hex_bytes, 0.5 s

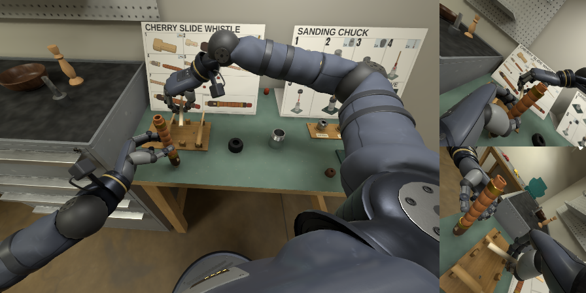R -119 355 426, -14 97 19, -99 -12 -10, 7, tips 15 35 124, 24 57 125, 7 57 125, -10 41 59, -21 40 53. L -140 358 290, 81 25 53, 55 1 -84, 20, tips 14 -29 124, 24 -64 125, 6 -65 126, -10 -43 56, -22 -42 51. Base. Camera 1335, 0 79 62, 100 0 0

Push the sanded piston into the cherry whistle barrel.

6F18494C35E45125A1FFF8008008008008008008008008007F48097EF7FC80B7E9800800800800800800F1F800800800800800800800800800800800800800800800800800800
